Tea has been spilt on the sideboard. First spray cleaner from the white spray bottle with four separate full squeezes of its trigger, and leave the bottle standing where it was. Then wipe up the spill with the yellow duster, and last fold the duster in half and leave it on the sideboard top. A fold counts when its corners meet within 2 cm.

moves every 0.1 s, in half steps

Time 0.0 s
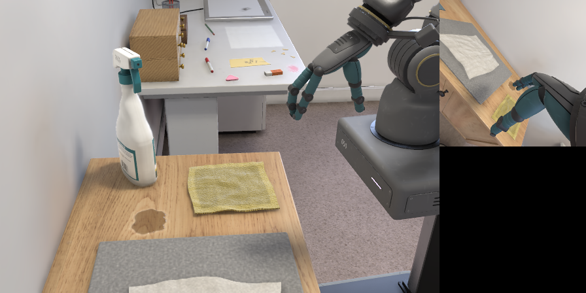C530 R538580413500600500402500482081t513490603i518589604m503590605e621525473

R498500501
R493498505498502501500
R487494511494502502500
R471490525489506504500
R453484540482510509500
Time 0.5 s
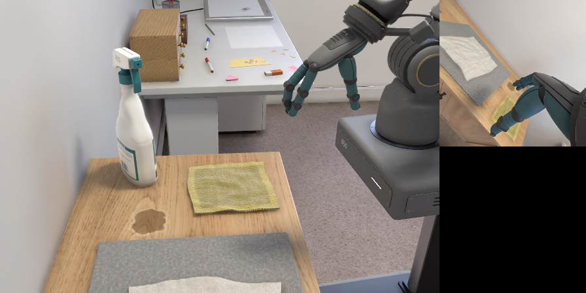C530 R536579415499600497401498484081t513490603i518589604m503590605e622525473

R433478556474516511500
R417472570469520513500
R408470580463522515500
R403470584462524518500
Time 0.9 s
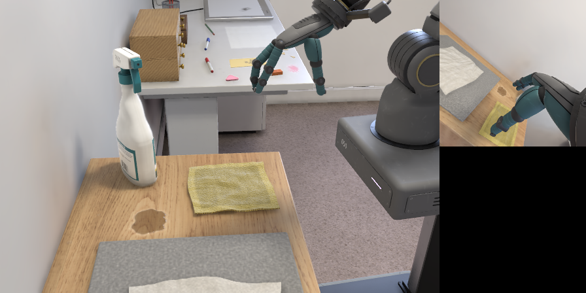C530 R523575425490598480401489495081t513490603i518589604m503590605e622525475

R401476584462524518500
R401484584462526518500
R411494577462526518500
R424502567462526518500
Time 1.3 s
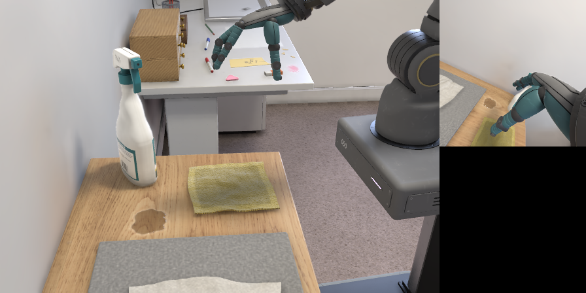C530 R509572436479591464402482510081t513490603i518589604m503590605e618523477

R439506554460524519500
R449510546460524519500
R455514541460524519500
R457516541462526518500
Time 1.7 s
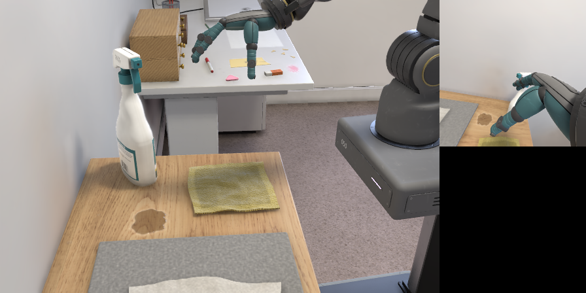C530 R499573444463577447408476530081t513490603i518589604m503590605e613522481

R458518538462526518500
R458520538462526518500
R460522536462524518500
R460526536461524516500
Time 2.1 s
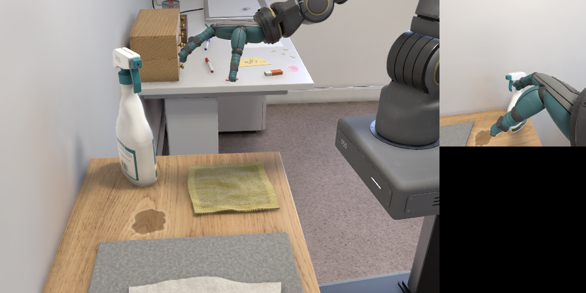C530 R492576449449560439415475547081t513490603i518589604m503590605e606521488

R460528536461524516500
R460530536461524516500
R459528534462524518500
R459528534462524518500
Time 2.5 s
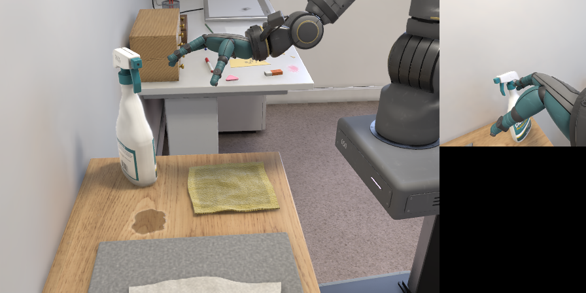C530 R485580455436541435424480562081t513490603i518589604m503590605e597520485

R458528532460524519500
R459528534460526519500
R457528534460526519500
R459528534462524518500
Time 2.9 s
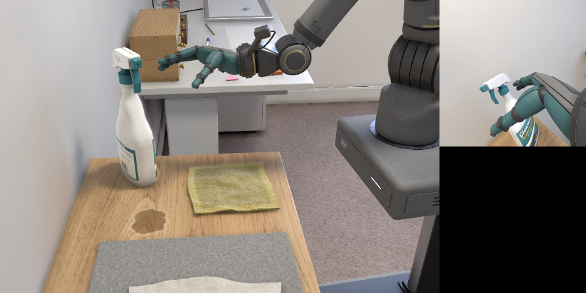C530 R478583460424520438436488576081t513490603i518589604m503590605e584521472

R460528531464522517500
R465524527467520514500
R472520523472518512500
R480514516480514509500
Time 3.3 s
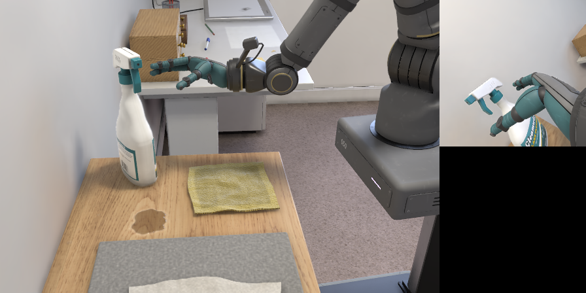C530 R473586464417505444444497583081t513490603i518589604m503590605e574526461

R487508511487508507500
hold
hold
hold
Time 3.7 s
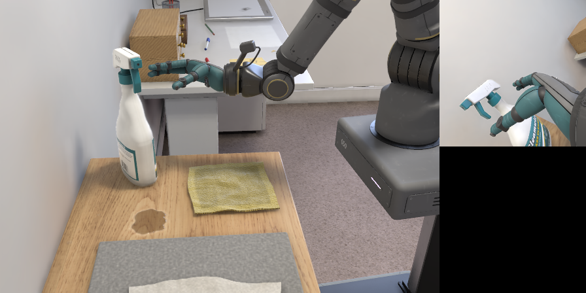C530 R471587465415500447447500585081t513490603i518589604m503590605e571528458

R498500501
hold
R497500499
R492500494
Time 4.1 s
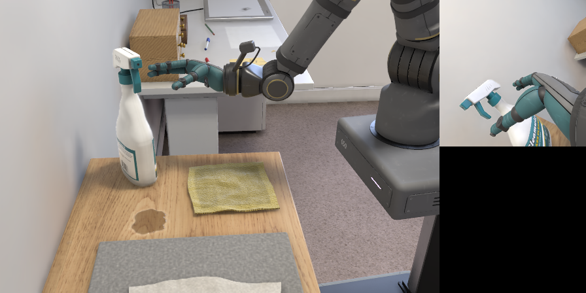C530 R471587465415500447447500585081t513490603i518589604m503590605e571528458

R481498488
R467498478
R453498470
R445498465
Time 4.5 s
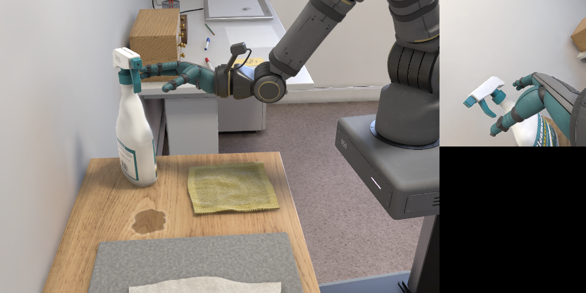C530 R467587462415500447447499585081t513490603i518589604m503590605e569529456

R445498465
R453498470
R467498478
R479498488
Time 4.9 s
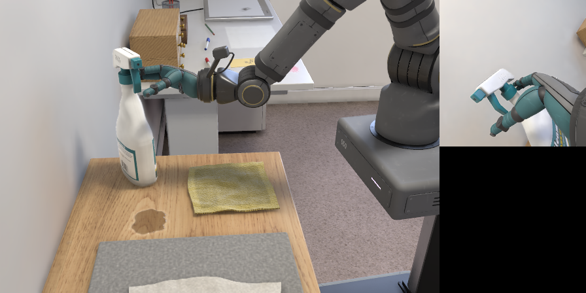C530 R459587457415500447447500585081t513490603i518589604m503590605e565532453

hold
hold
hold
hold
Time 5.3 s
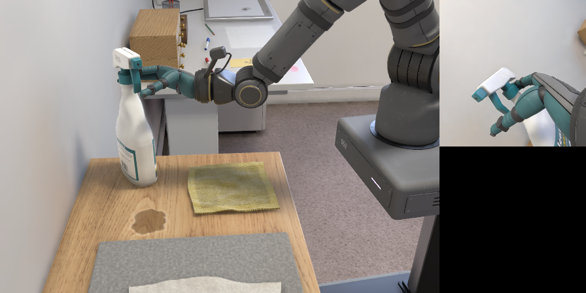C530 R458587456415500447447500585081t513490603i518589604m503590605e565533453

hold
hold
R499498503
Re502502495
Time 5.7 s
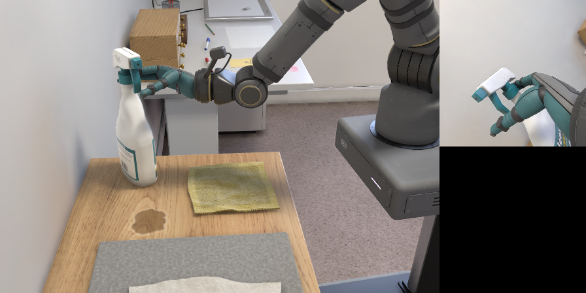C530 R458587456415500447447500585081t513490603i518589604m503590605e565533453

hold
hold
hold
hold
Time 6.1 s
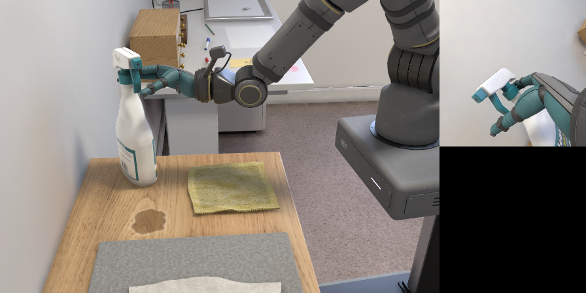C530 R458586456415500447447500585081t513490603i518589604m503590605e565533452

R500500500t500503501i500497501m500497500
R502500499t500509501i500491501m500491500
Rt500512501i500489501m500488500
R502500499t500512500i500488500m500488500
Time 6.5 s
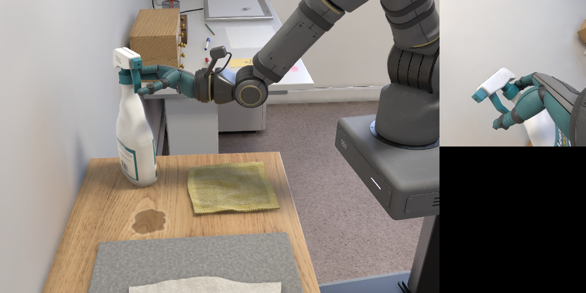C530 R458586456415500447447500585068t513500605i518580605m503580605e565533452

Rt500511500i500502500m500488500
Rt500511500i500505500m500488500
Rt500513500m500501500
Rt500508500i500494501m500498500
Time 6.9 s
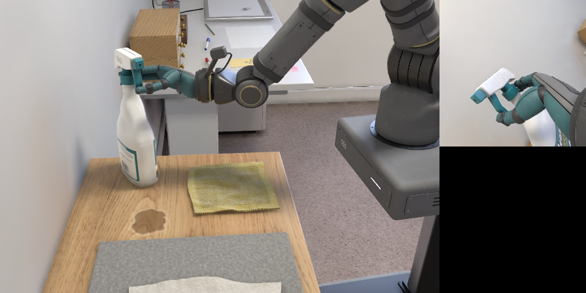C530 R458587456415500447447499585059t513508605i518583605m503575606e565533452

R499500503t501522497i499481501m500490498
Rt502533491i499472499m500482497
R496500508503500503500t503537488i499473497m501481496
R496498506506500504500t505535487i499474495m501481496
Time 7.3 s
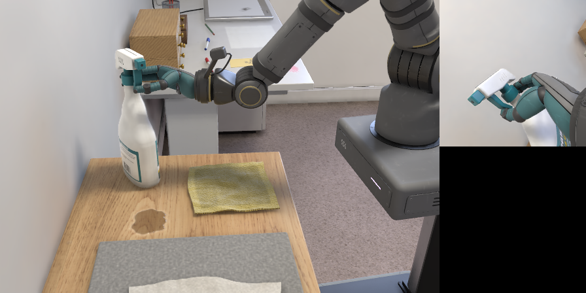C530 R458587456416500446446498584040t511518604i518571606m504569605e565533452

R495498510508500506500t506534486i499474494m500481495
R495496510508500506500t506535486m500482496
R495496510508500506500t505534487i500479496m500485497
R495496510508500506500t505536486i500479496
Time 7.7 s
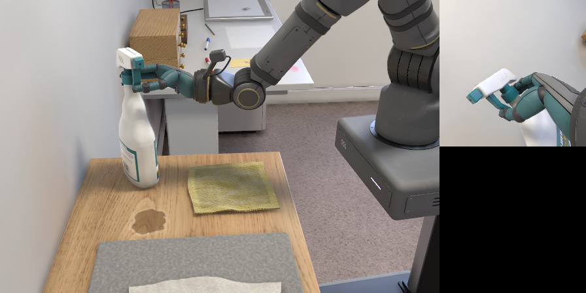C530 R457587457416500446446493584039t513516605i517569605m503566605e564535451

Rt503530490i501484498m501489498
Rt503531489i501483497
Rt503535487i501480497m501488497
Rt504538484i500477495m501486496
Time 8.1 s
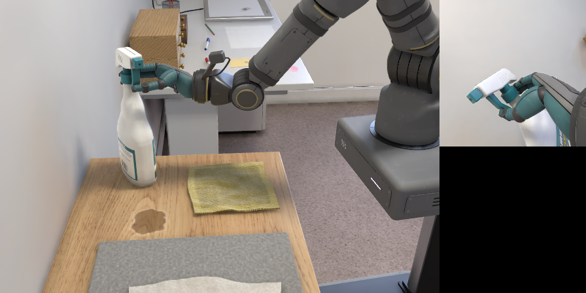C530 R457587458416500446447491584039t513516605i517569606m503566605e563535451

hold
hold
R502494499497502499500t502520495i500488499m500493499
R503494497495502498500t500499500i501500500m500499500
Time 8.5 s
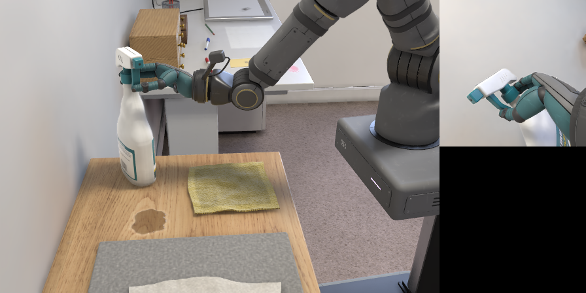C530 R457587458415500447447492584040t512515604i517569605m503566605e563535451

R504494494492500496500i500501500m500501500
R506496494492500494500t501500500i500502500m500502500
R504498494492500494500t501504500i501500500m501500500
R504498494t501505500i501500501m501500500
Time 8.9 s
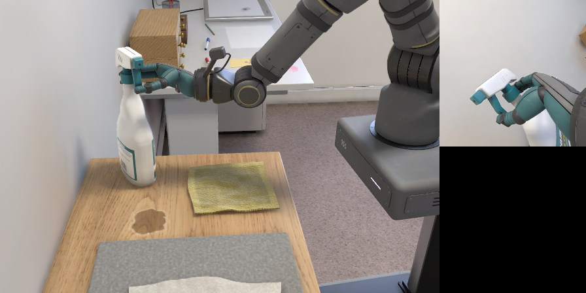C530 R458586457415500447447497585055t511506605i517575605m502573605e565534452

R504500494494500496500t502497499i501505500m501504499
R504500494t502492499i501511499m501510499
Rt502490499i501512498m501512499
R502500499497500499500t500493500i501507499m501511499
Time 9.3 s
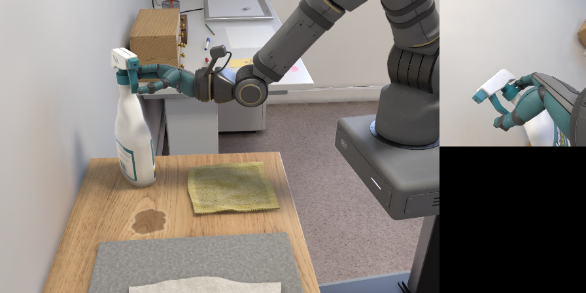C530 R458586456415500447447499585074t513498604i518587604m503584605e566533452

Rt500498500i500500501m501503500
Ri500496501m500497501
Ri500495501m500494501
Ri500495500
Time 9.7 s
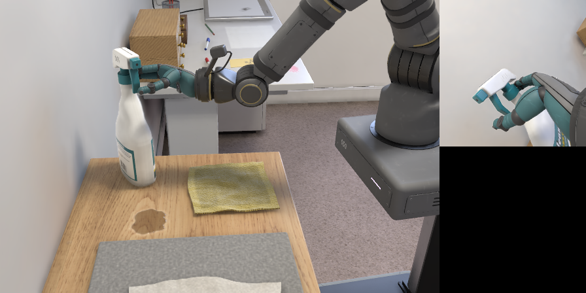C530 R458586456415500447447500585073t513498604i518584605m504583605e566533452

Ri500497500
Ri500497500
R500500500t500508500i500501500m500495500
R500502500t500514500i500501500m500489500
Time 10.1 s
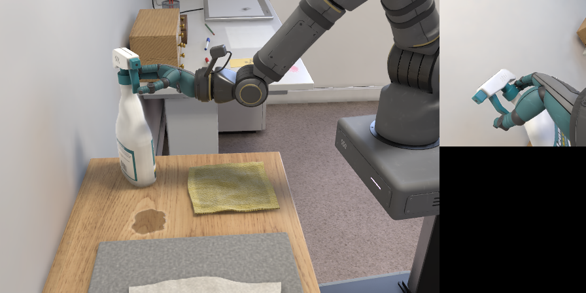C530 R458586456415500447447500585069t513499604i518582605m504580605e566533452

R498504501503500501500t500514500m500488500
R497504503t500513500m500502500
R497502503505500502500t500507500i500494501m500498500
R496500506505500502500t500522497i499484502m500492499
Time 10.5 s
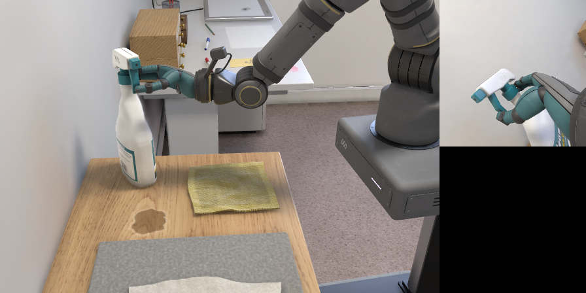C530 R458586456415500447447498585057t514509604i518581606m504578606e565533452

R494500508506500504500t501534491i499474500m500483497
R494500508506500504500t502538488i499473499m500483497
R496498508506500504500t504534487i500472496m500481496
R496498508506500504500t504533487i500473495m500482496
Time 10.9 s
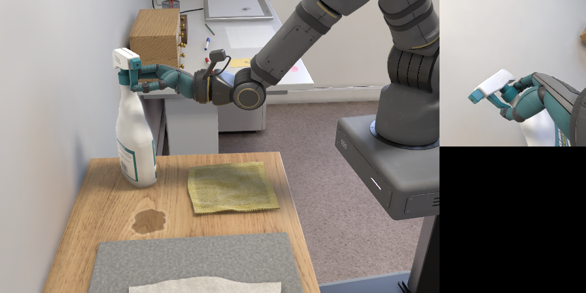C530 R457587457415500447447494585040t513518604i517573606m504570605e564534451

R496498508505500502500m500482496
R496496508505500502500t504535485m500484496
R498496507505500502500t504536485m500486497
hold
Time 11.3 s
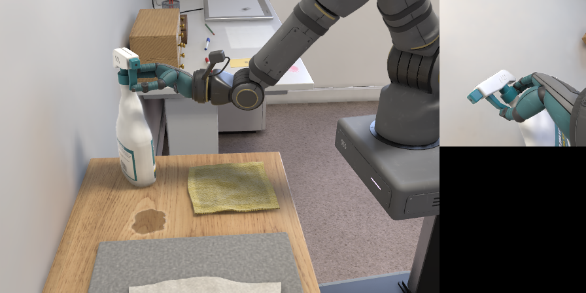C530 R457587458415500447447491584040t513517604i517571606m504568605e563535451

hold
hold
R502496499497500499500t503529491i500482498m500489498
R503494497495500498500t501510498i500494500m500496500
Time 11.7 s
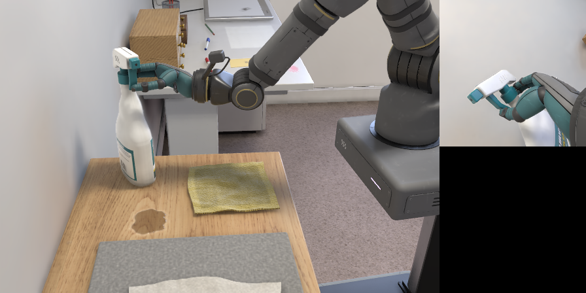C530 R457587458415500447447491584041t513517604i517572606m503569605e563535451

R504496494492500496500t500499500i500501500m500501500
R506496492492500494500t500499500
R506498492492500494500t501501499i500501500m500501499
R504498494492500494500t501504500m501500500
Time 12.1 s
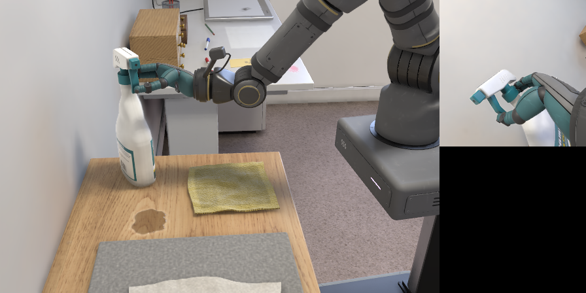C530 R458586457415500447447497585056t512507604i516577606m503575605e565534452

R504500494t501501500i501503501m501502500
R502500495495500498500t501492500i501509500m501507500
R503500497t501488500i502511498m500510500
Rt500490500m500509500
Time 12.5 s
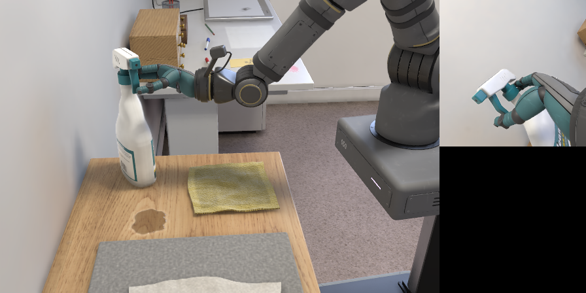C530 R458586456415500447447499585070t513501605i517586605m504581605e565533453

Rt500496500i500503500m500502500
Rt500501500i500498501m500497500
Ri500496501m500495500
Ri500495501
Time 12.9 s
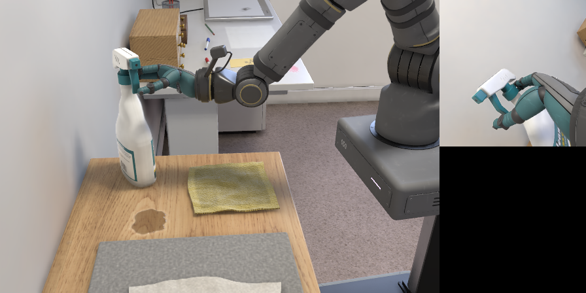C530 R458586456415500447447500585073t513498605i518586605m504582605e566533453

Ri500496500
R499502503t500504500i500496500m500496500
Rt500510500i500492500m500490500
R497504503t500511500i500488500m500488500
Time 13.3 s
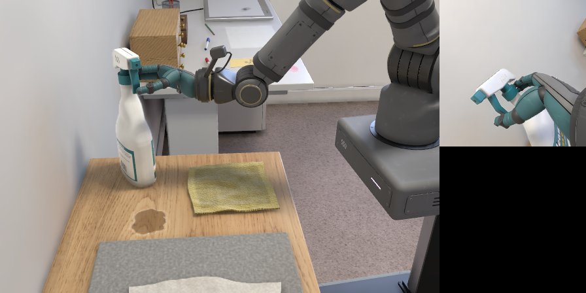C530 R458586456415500447447500585061t513504605i518579605m504576606e565533453

R497502503503500501500t500510500i500501500m500502500
R498502505505500502500t500499500i499500500m499500500
R496500506506500504500t500514499i499490500m500495499
R494498508506500504500t501529495i499478499m500487498
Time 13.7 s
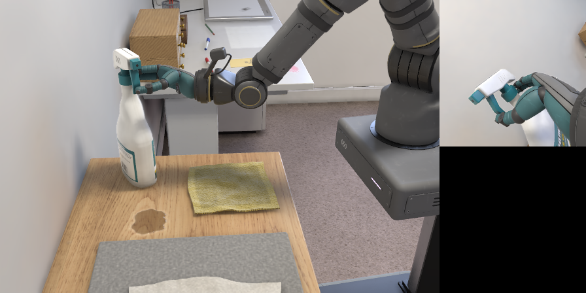C530 R458587456415500447447497585057t514506605i517577605m503575605e565533452

R494498508506500504500t502541489i500473497m500485497
R496498508506500504500i500475497
R496498508506500504500t505535486i500470492m500482496
R496496508506500504500i499469492
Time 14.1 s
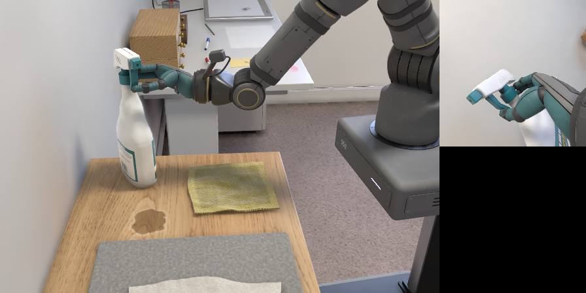C530 R457587458415500447447493584040t512516604i518570605m503567605e564534452

R496496508505500502500
Rt505535487i500474494m501487497
R499498504503500501500t504529491i501480496m501491498
Rt504530490i501479496m501490498
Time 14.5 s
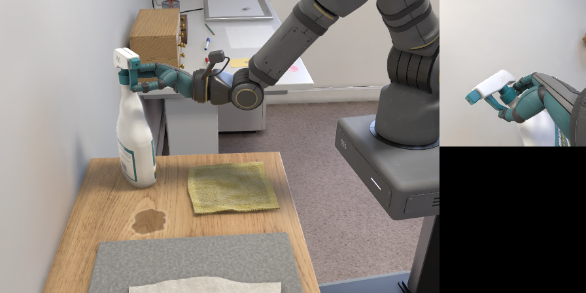C530 R457587458415500447447491584040t513514605i517568605m503565605e563535452

Rt504534488i500477495m500489498
Rt504538485i500474494m500488497
R500496500t505539484i500473493m500487497
Rt503531490i500479496m501490498
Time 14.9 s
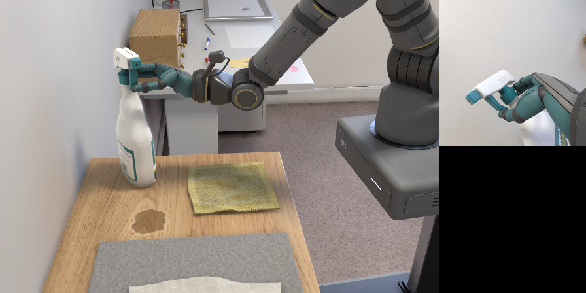C530 R457587458415500447447491584040t513515604i517568605m503565605e563535451

R503494497497500499500t501511498i500493499m500497499
R504494494495500498500t500499500i500501500m500501500
R506494494492500496500t500499500i500501500m500501500
R506496494492500494500t501500500i500501500m500501500
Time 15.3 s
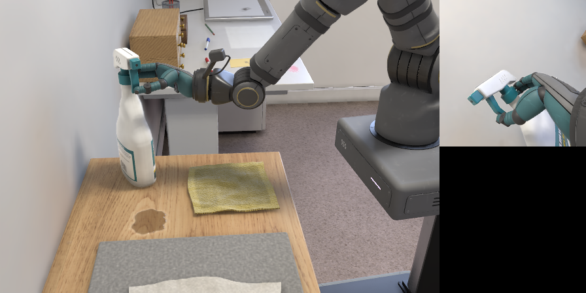C530 R457586457415500447447494585053t512505605i516573605m502570605e564534452

R506498494492500494500t501504500i501499500m501500500
R506498494492500494500t501502500i501502501m501502500
R504500494t501496500i501508501m501507500
R502500495495500498500t502492500i501510500m501512499
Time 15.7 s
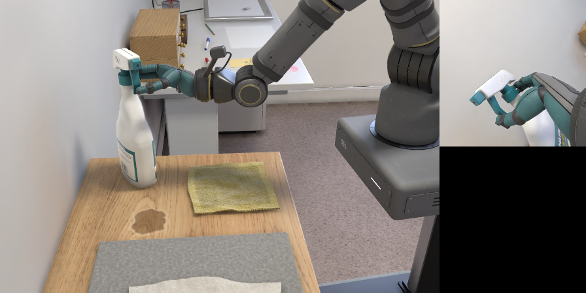C530 R458586456415500447447498585063t512503604i517580606m503576606e565533453

Ri501510499m501512499
Rt500497500i501502500m500505500
R501500502i500497500m500498500
Ri500494500
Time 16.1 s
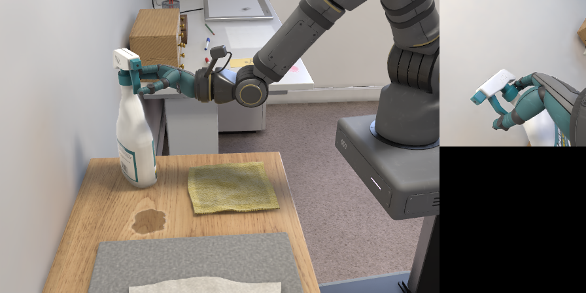C530 R458586456415500447447500585073t513497604i518583606m504583605e565533453

Rm500497500
hold
Rt500506500i500496500m500495500
R499502503t500511500i500491500m500489500
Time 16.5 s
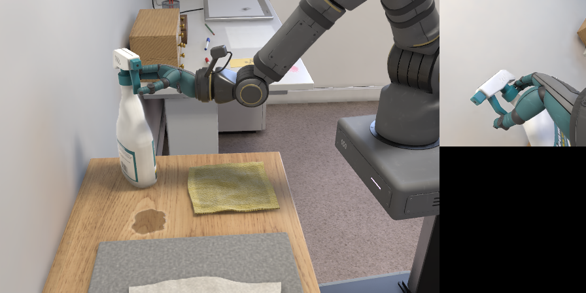C530 R458586456415500447447500585065t513501605i518579605m504578605e566533453

R497504503t500512500i500487500m500488500e497506491
R497502503503500501500t500511500i500501500m500488500
R497502503505500502500t500507500i500495500m500499500
R498500505506500504500t501524498i499485500m500495499
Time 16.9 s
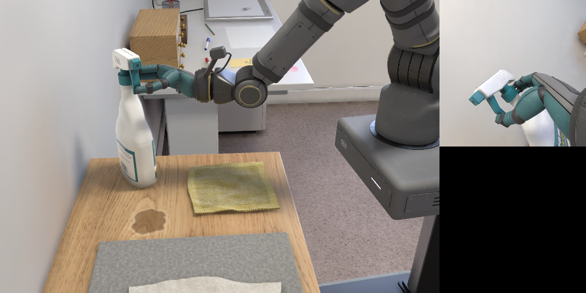C530 R458586456415500447447498585057t514506605i518576605m504574606e565533452

R496500508506500504500t502537492i499473497m500488498
R496498508506500504500t502539489i499471496m500486497
R496498506505500502500t504536487i499468493m500482496
R496498508505500502500t504534487i499468492m500482496
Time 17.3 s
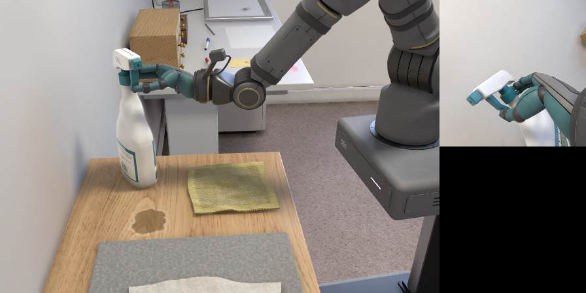C530 R457587457415500447447494585040t512515604i518570606m503567605e564534451

R496498508506500504500t504535486
R496498508t504534488i500472493m500487497
R498498505503500503500t503529492i500479496m500491498
R498498505503500501500t503530491i500479495
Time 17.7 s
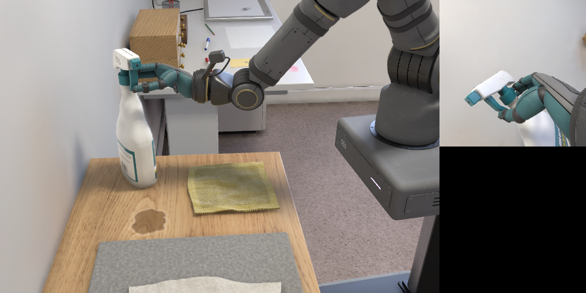C530 R457587458415500447447491584041t513513605i517568605m503565605e563535451

Rt503534488i500476494m501490497
Rt504538486i500474493m501489497
Rt504540485i500473493m501488497
R501496502t504539485
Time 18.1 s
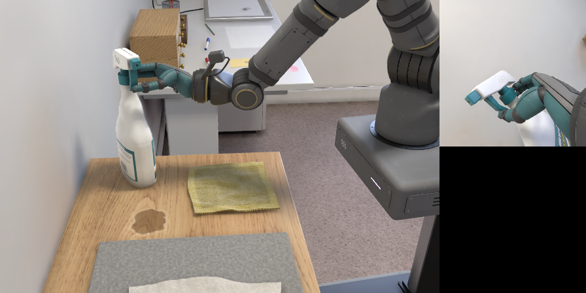C530 R457587458415500447447491584040t513513605i518568605m503565605e563535451

Rt502531491i500479496m500491498
R504496499497500499500t501511498i500493499m500497499
R505494496495500498500t500499500i500501500m500501500
R506496494492500496500t500499500i500501500m500501500
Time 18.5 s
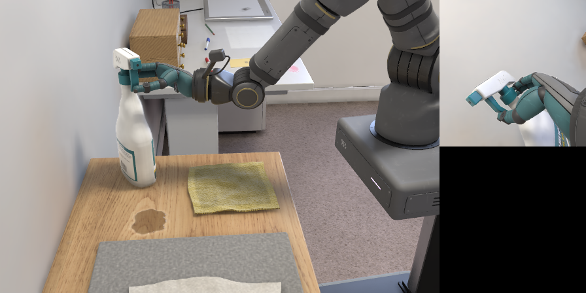C530 R457586458415500447447493584050t512507605i517571605m503568605e564535451

R506496492492500496500t501501500i500501500m500501500
R506498492492500496500t500504500i500499500m500499500
R504500494492500496500t501502499i500502500m501502499
R504500494494500496500t501497500i501507500m501507499
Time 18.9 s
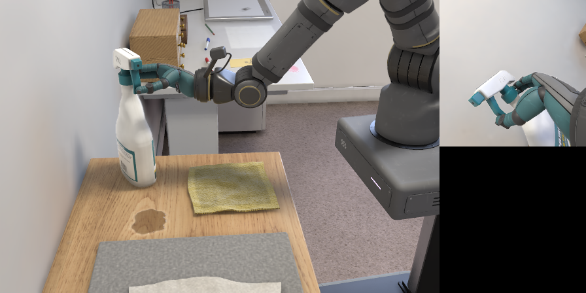C530 R458586457415500447447497585058t512504604i517576605m503573605e565533452

R503500497494500496500t501493500i501511500m501513499
R503500497t501492500i501511499m501512499
Rt500497500i500503500m500504500
Ri500497500m500498500
